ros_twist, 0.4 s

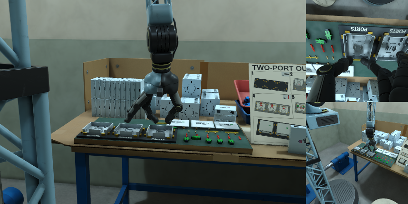R 579 -8 80, 22 9 -97, -36 93 0, 21, tips 0 -24 176, 30 114 165, 0 20 178, -30 118 163. Base. Camera -257 -421 339, 86 46 -21, 47 -88 1

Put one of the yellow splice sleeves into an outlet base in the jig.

twist: {linear: {x: -0.008, y: 0.010, z: -0.011}, angular: {x: 0.00, y: 0.00, z: 0.00}}
gripper: {position: 0.006}
thumb: {thumb_x: 0.000, thumb_y: 0.000, thumb_z: 0.000}
index: {index_x: 0.000, index_y: 0.000, index_z: 0.000}
middle: {middle_x: 0.000, middle_y: 0.000, middle_z: 0.000}
ring: {ring_x: 0.000, ring_y: 0.000, ring_z: 0.000}
cmd_vel: {linear: {x: 0.000, y: 0.000}, angular: {z: 0.000}}
